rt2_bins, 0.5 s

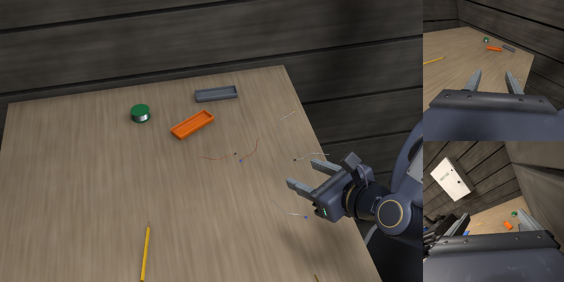R 465 -67 351, 58 81 -7, 73 -55 -41, 110. L 273 377 147, 88 -33 -33, -31 -94 11, 54. Camera 3 1052 903, 43 -60 -68, -84 -54 -5

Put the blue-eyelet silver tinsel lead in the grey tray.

0 128 128 128 128 128 128 0 124 117 78 165 184 107 222
